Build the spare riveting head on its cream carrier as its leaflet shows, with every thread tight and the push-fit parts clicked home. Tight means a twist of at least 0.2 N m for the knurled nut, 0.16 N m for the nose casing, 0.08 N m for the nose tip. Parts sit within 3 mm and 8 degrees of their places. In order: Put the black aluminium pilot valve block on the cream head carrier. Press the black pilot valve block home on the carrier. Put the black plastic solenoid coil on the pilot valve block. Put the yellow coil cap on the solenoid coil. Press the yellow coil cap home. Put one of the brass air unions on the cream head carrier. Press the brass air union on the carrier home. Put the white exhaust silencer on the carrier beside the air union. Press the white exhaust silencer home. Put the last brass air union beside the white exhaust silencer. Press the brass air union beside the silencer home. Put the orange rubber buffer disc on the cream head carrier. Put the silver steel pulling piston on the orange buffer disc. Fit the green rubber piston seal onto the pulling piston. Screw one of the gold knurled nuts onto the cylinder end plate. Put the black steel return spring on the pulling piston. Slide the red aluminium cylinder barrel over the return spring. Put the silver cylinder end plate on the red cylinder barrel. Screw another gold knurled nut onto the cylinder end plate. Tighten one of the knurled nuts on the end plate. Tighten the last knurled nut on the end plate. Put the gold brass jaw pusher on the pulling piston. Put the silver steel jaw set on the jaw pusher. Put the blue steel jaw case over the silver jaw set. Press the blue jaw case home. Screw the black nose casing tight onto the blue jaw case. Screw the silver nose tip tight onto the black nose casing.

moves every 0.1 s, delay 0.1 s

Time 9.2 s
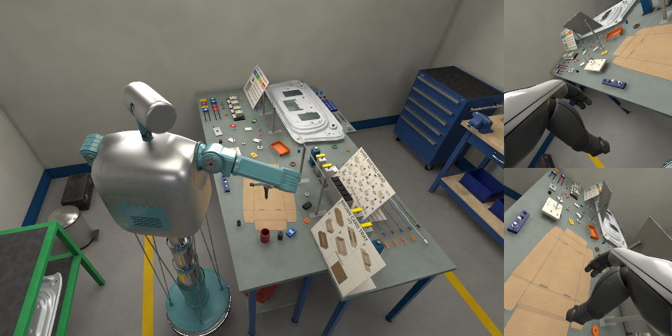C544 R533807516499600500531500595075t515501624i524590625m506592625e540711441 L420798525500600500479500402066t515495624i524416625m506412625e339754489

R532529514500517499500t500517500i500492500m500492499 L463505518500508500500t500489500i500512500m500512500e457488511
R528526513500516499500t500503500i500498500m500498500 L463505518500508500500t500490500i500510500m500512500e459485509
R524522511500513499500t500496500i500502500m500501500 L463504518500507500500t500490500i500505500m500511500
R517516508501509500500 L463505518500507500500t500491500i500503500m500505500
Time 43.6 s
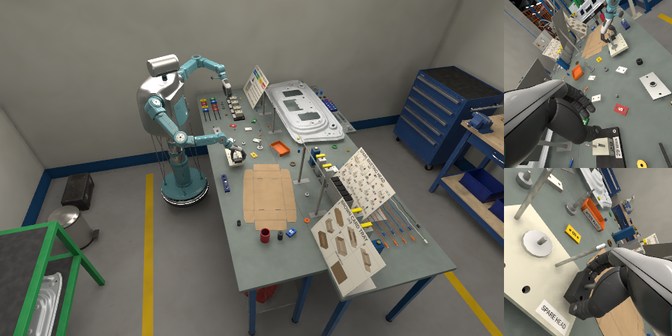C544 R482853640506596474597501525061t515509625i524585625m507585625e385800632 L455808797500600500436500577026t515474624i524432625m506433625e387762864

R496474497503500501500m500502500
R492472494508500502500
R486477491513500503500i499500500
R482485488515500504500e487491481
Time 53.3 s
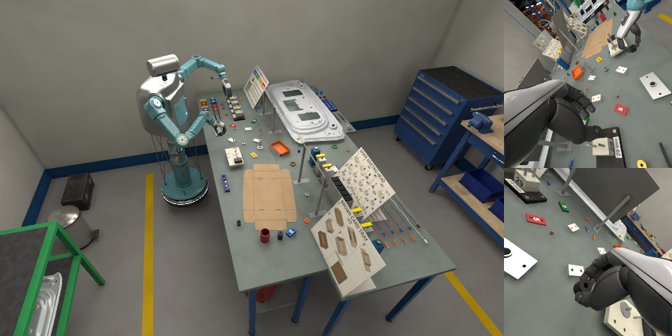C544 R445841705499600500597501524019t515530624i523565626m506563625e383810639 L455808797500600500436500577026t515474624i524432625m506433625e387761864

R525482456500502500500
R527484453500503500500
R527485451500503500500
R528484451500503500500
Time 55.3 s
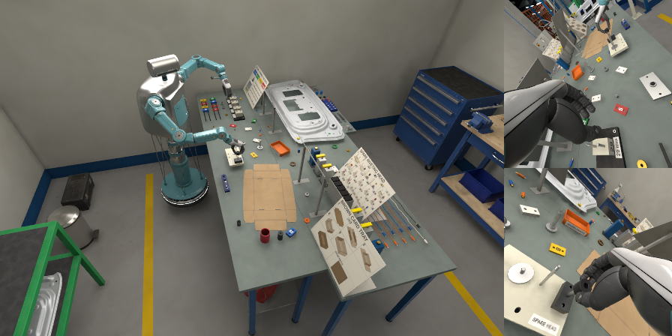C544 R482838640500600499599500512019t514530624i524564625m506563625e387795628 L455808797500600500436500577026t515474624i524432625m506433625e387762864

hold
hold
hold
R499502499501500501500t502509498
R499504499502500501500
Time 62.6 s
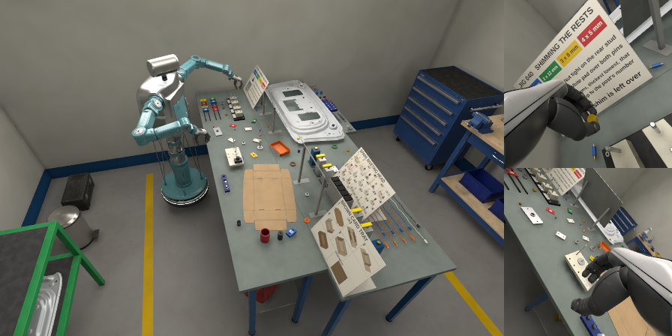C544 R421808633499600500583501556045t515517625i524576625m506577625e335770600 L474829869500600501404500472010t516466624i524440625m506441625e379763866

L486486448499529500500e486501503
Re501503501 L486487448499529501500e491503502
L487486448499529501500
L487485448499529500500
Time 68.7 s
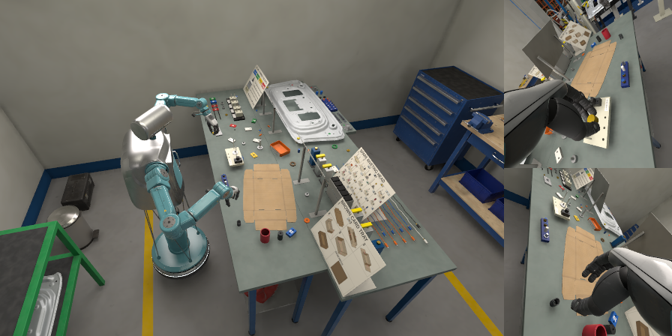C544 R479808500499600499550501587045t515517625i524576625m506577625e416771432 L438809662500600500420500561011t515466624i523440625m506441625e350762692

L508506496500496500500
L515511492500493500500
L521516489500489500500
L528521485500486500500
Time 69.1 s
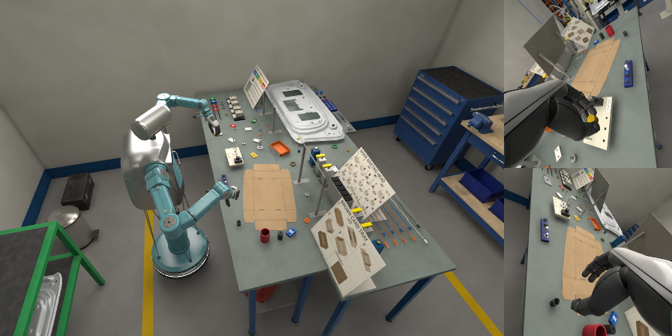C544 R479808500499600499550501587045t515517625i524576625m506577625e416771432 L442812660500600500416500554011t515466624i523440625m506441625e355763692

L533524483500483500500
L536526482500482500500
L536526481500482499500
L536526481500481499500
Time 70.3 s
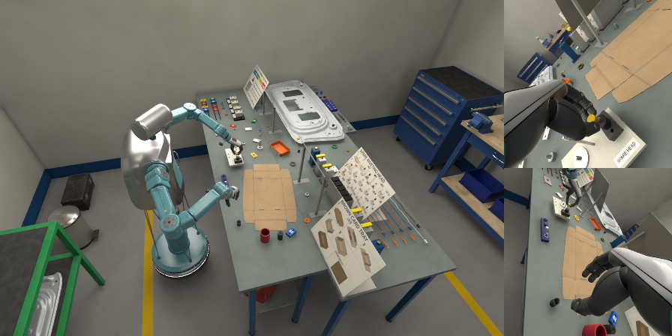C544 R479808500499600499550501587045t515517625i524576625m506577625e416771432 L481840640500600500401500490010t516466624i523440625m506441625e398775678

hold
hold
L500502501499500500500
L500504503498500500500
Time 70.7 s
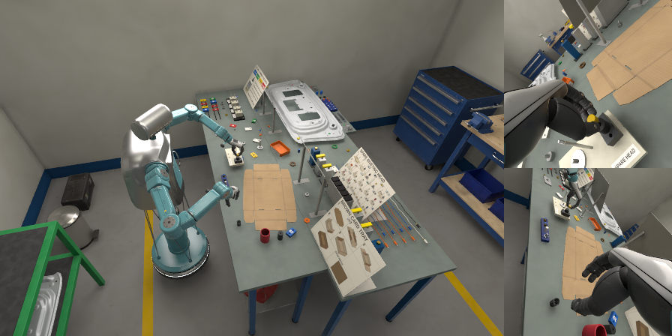C544 R479808500499600499550501587045t515517625i524576625m506577625e416771432 L482841639500600500401500488010t516466624i523440625m506441625e398776677

L500506502
L500507501
L500507500
L500506500
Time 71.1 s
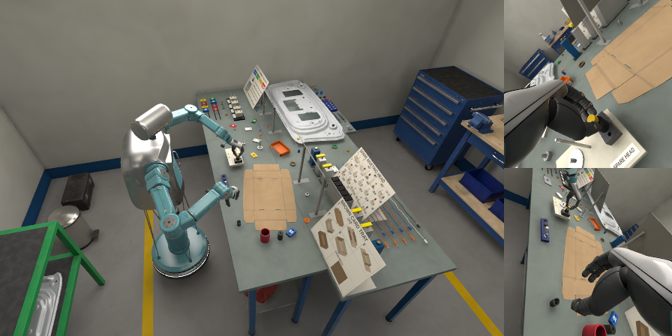C544 R479808500499600499550501587045t515517625i524576625m506577625e416771432 L482843640500600498401500488010t516466624i523440625m506442625e398777677

L500504500
hold
hold
Lt500497499i500501500m500501500
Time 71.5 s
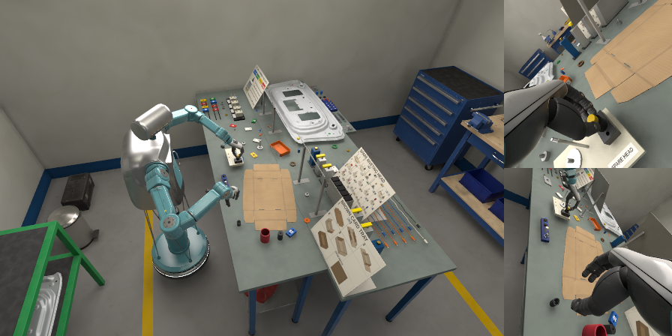C544 R479808500499600499550501587045t515517625i524576625m506577625e416771432 L482844640500600498401500488012t516468624i524440625m506441625e398778677

Lt500501500i500500501m500500501
Li500499500m500499500
Lt500502500i500498500m500498500
Lt500502500i500497499m500497499
L500499500t500503500i500497500m500497500
L500493500t500503500m500496500
L500488500
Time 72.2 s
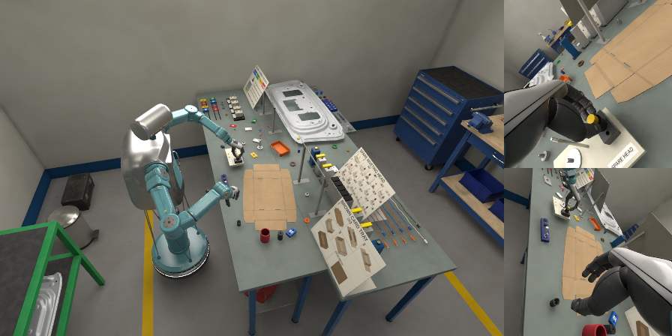C544 R479808500499600499550501587045t515517625i524576625m506577625e416771432 L481844640500600498401500488018t515470624i524437625m506438624e398777677

L497488501i500499500
L494491502i500498500m500498501
L490496504501500500500
L488501505502500500500
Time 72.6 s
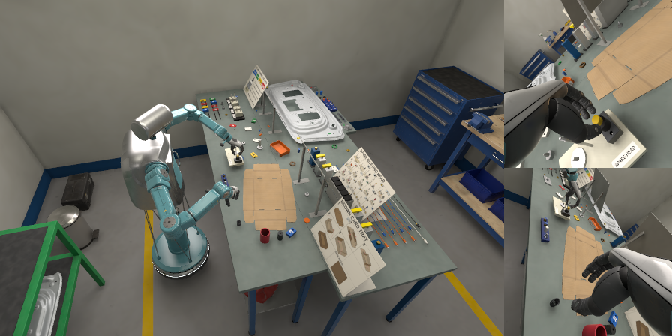C544 R479808500499600499550501587045t515517625i524576625m506577625e416771432 L480840640501600498401500488021t515472624i524435625m506435625e395776679

L491508503
L497513502
L500513500
hold
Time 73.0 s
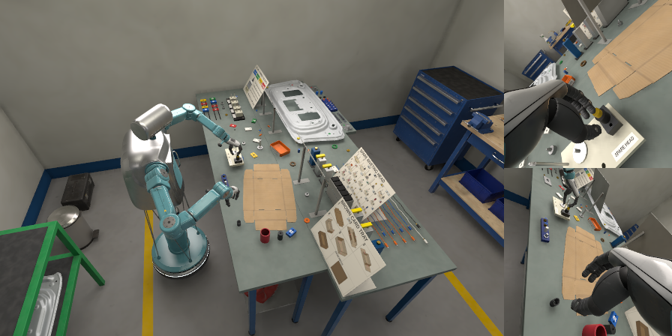C544 R479808500499600500550501587045t515517625i524576625m506577625e416771432 L478841641502600500401502488021t515472624i523436624m506434625e394777680

L497501500i501497502
L497492500
L499491500i501497502
Li500499500
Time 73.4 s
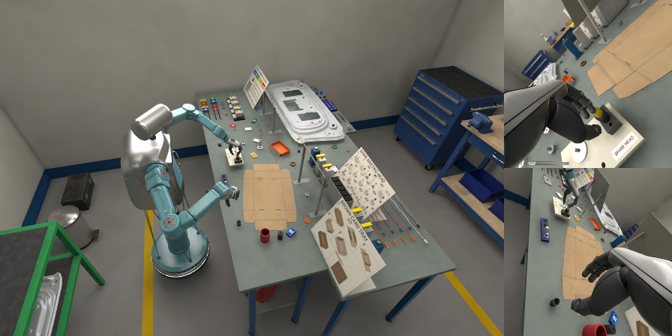C544 R479808500499600499550501587045t515517625i524576625m506577625e416771432 L477840642501600500401501488022t515472624i524434626m506434625e394776680

L500498500i500501499
hold
hold
hold
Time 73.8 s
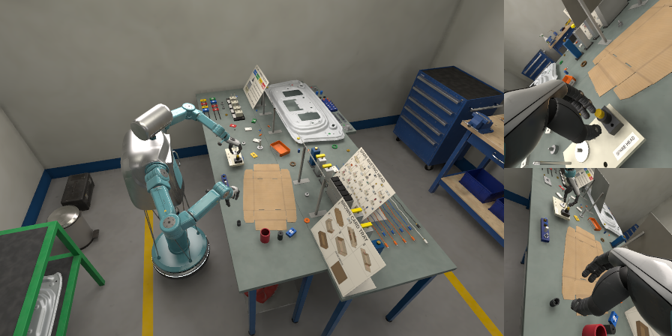C544 R479808500499600499550501587045t515517625i524576625m506577625e416771432 L477839642500600500401500488022t515472624i524434625m506434625e394775680

L500496499
L499493498t500501500i500499500m500499500e501493501
L496493493500502500500
L492496487500503500500
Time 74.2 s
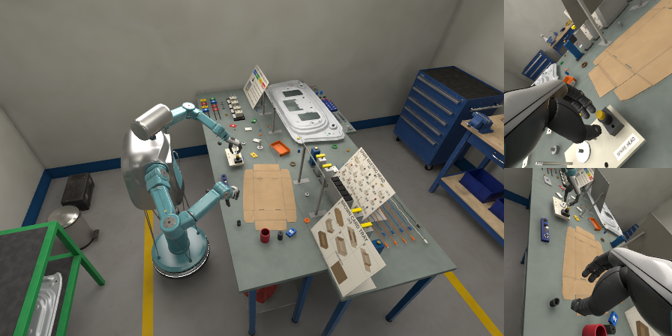C544 R479808500499600499550501587045t515517625i524576625m506577625e416771432 L476837640501600500401501489023t515472624i524434625m506434625e394773681

L487500478500505500500
L482506470500506500500
L479513463500508501500
L477518460500508501500
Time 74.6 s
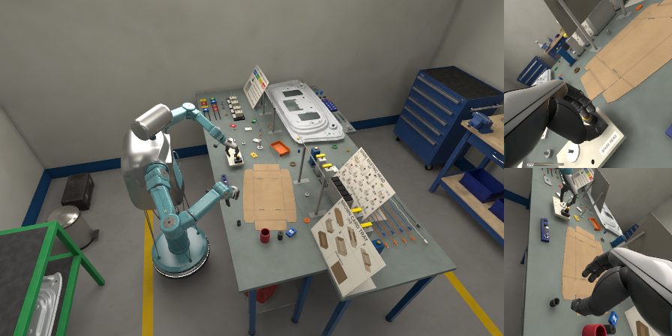C544 R479808500499600499550501587045t515517625i524576625m506577625e416771432 L469839629500600500400500498024t515473624i524434625m506434625e394776680

L476521459500509500500
L477520459500509500500
L480517464500508500500e509512490
L483514470500506500500
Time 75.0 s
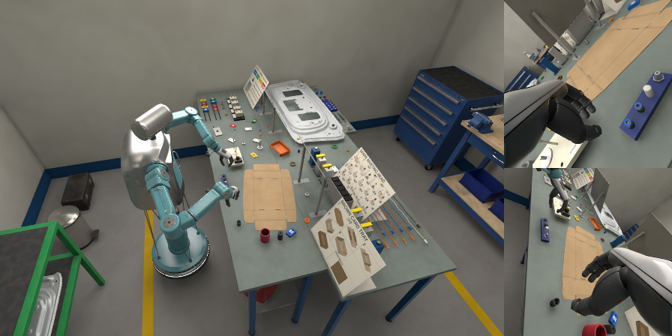C544 R479808500499600499550501587045t515517625i524576625m506577625e416771432 L460847612500600500401500510024t515473624i524434625m506434625e398782676

L487511479500504500500
L492507487499503500500
L497503494
L499501498
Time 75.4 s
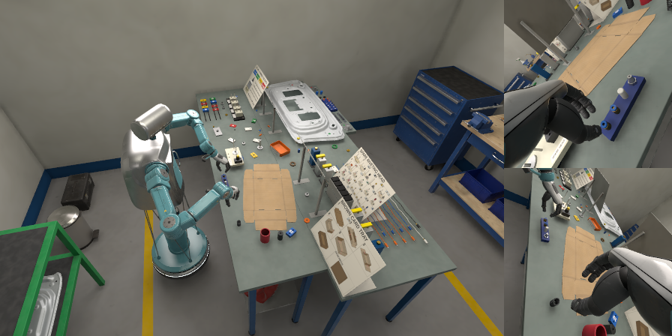C544 R479808500499600499550501587045t515517625i524576625m506577625e416771432 L456850606501600499401501515024t515473624i524434625m506434625e399785674

hold
hold
L500505500
L501512500
L501520500
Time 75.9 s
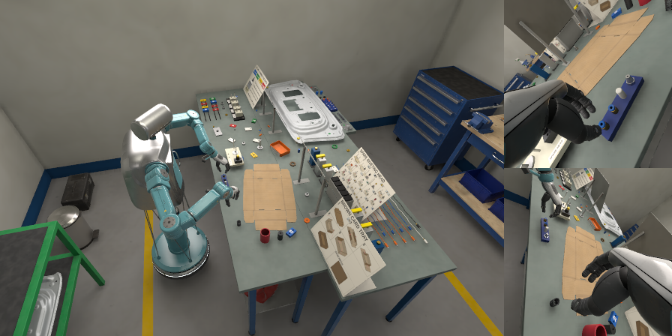C544 R479808500499600499550501587045t515517625i524576625m506577625e416771432 L456852605500600499401501515024t515473624i524434625m506434625e399786673

L500525500t500497500i500502500m500503500
L500521500t500495500i500504500m500505500
L500514500t500495500i500504500m500505500
L500507500t500495500i500505500m500505500
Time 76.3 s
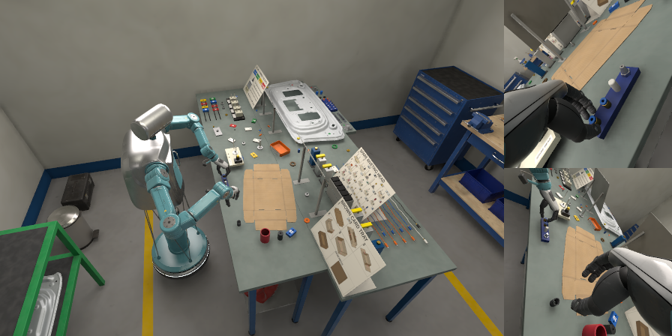C544 R479808500499600499550501587045t515517625i524576625m506577625e416771432 L456861606500600499401500515016t515469624i524437625m506438626e398791672

Lt500496500i500505500m500504500
Lt500499500i499500500m500501500
Lt500496499i499501500m500502499
Lt500494498i499502499m500503498
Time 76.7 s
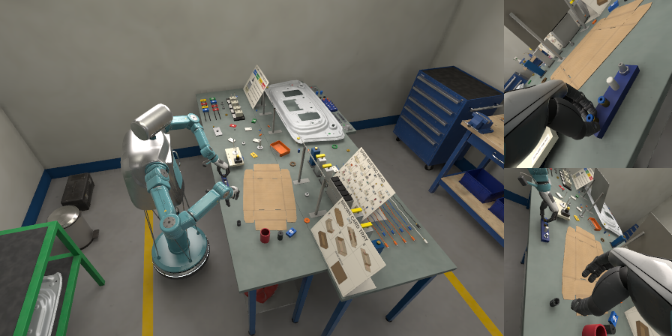C544 R479808500499600499550501587045t515517625i524576625m506577625e416771432 L456861606500600499401501515011t515466624i524439625m506440626e398791671

Lt500496499m500503499
Lt500496499
L500497500m500503499e503496500
L500493500e503493501
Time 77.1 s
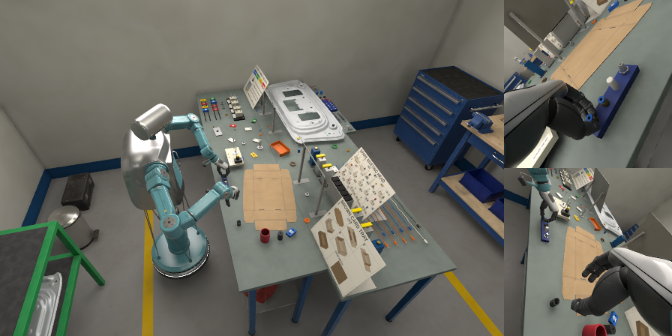C544 R479808500499600499550501587045t515517625i524576625m506577625e416771432 L456861606500600499401501515009t515465624i523440625m506441625e399791672

L501487502
L500481506t500495499
L500478514
L501479524500501500500
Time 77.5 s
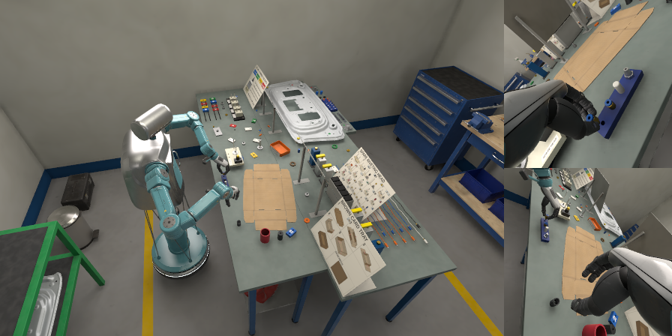C544 R479808500499600499550501587045t515517625i524576625m506577625e416771432 L456854608501600500401501515009t515465624i523440625m506441625e397786675

L502483535500502500500t500495498
L502489545500503501500
L502493551500503501500e471477522
L502495554500503500500t500494498i500503499
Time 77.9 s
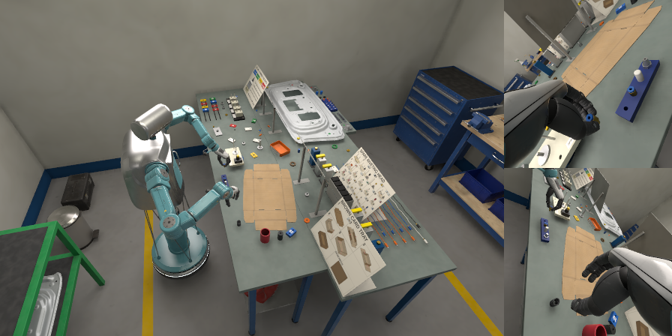C544 R479808500499600500550501587045t515517625i524576625m506577625e416771432 L457849626500600499402500518009t516465624i523440625m506441625e387778683

L502495555500503500500m500504498
L502496555500503500500
L502496555500503500500
L502496555501503500500
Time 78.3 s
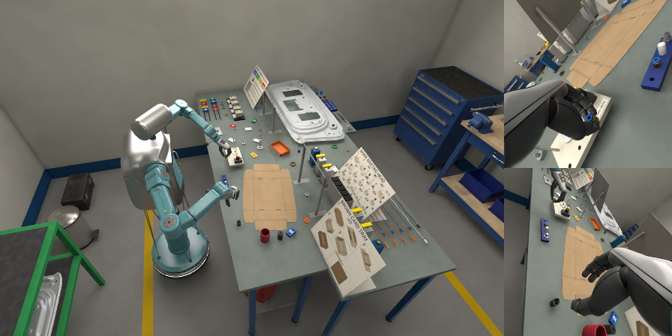C544 R479808500499600500550501587045t515517625i524576625m506577625e416771432 L458847649500600499403500523008t516465624i524440625m506442625e376771689

L502497552501503500500
L502501546500503500500
L501506536500502500500e498497501
L501510525
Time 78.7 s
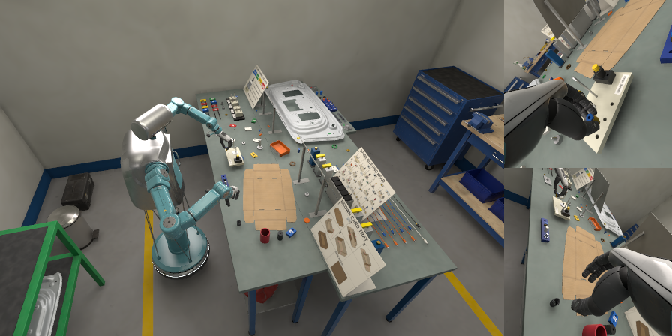C544 R479808500499600499550501587045t515517625i524576625m506577625e416771432 L459847668500600499403500526008t516465624i524440625m506442625e372769690

L501510515501501500500
L500510507
L500507502
hold
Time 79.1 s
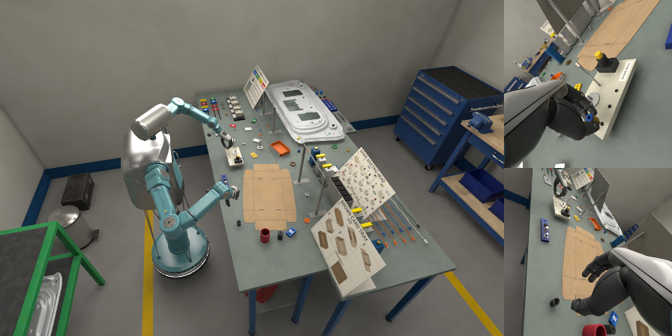C544 R479808500499600499550501587045t515517625i524576625m506577625e416771432 L459851672500600500404500527008t516465624i524440625m506442625e373770690

hold
hold
L500502499499500499500
L500505499498500499500
L500508500
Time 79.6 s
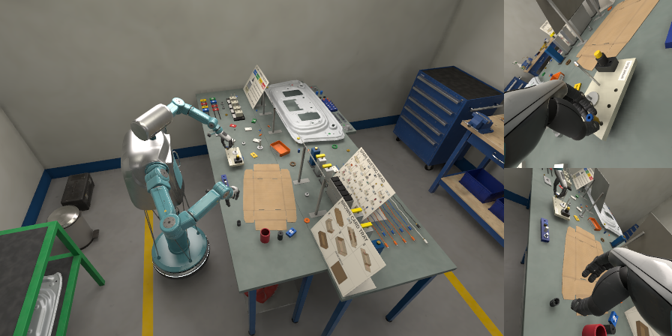C544 R479808500499600499550501587045t515517625i524576625m506577625e416771432 L459852672501600499404501527008t516465624i524440625m506442625e373771690

L500510500
L500509500
L500507500
L500504500
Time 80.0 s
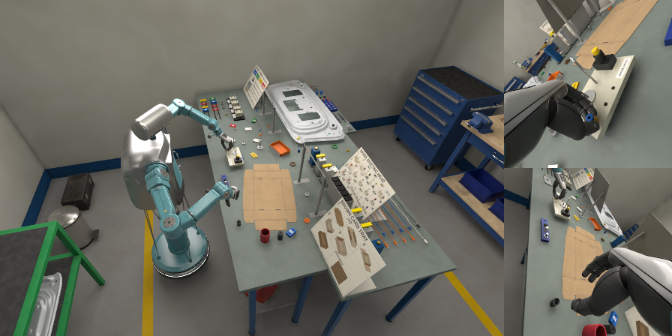C544 R479808500499600499550501587045t515517625i524576625m506577625e416771432 L459855672501600498404501527008t516465624i524441625m506442625e374772689

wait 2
L500501500t500497499i500501500m500501500
Lt501500500i500499500m500500501
Lt500501500m500499500
Lt500502500i500498500m500498500
Lt500502500i500498500m500498499
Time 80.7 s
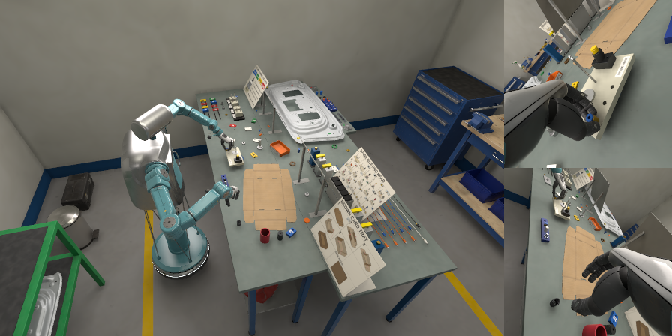C544 R479808500499600499550501587045t515517625i524576625m506577625e416771432 L459856672501600498404502527012t516467624i524439625m506440625e374773689

L500499500t500502500i500497500m500497500
L500492500t500502500i500499500
L500485501t500502500i500499500m500497500
L498484502t500502500m500498500
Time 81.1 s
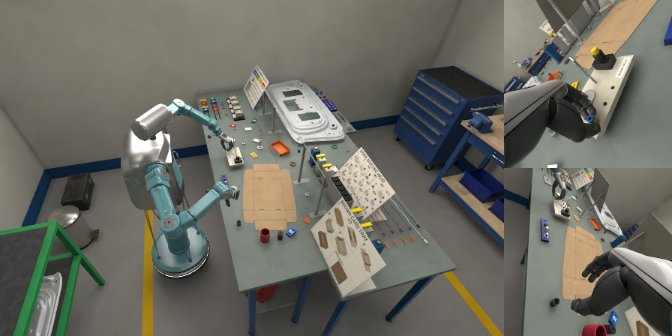C544 R479808500499600499550501587045t515517625i524576625m506577625e416771432 L459853672501600499404502527017t515469624i524437625m506437625e373771690

L495489504i500499500
L493495507501500501500
L493500508
L495508505
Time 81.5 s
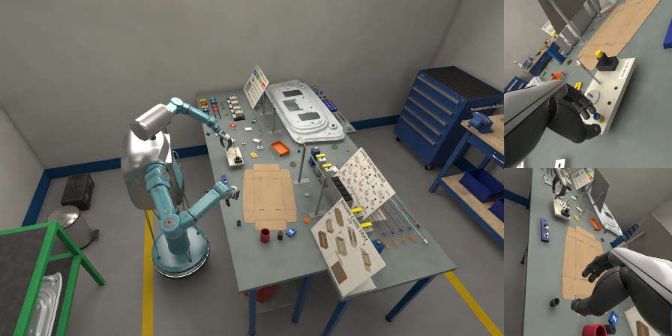C544 R479808500499600499550501587045t515517625i524576625m506577625e416771432 L457850675500600499404501527019t515470624i524436625m506436625e370770691

L498514502
L499513500i500499501
Li500497502
L497502501i500495502
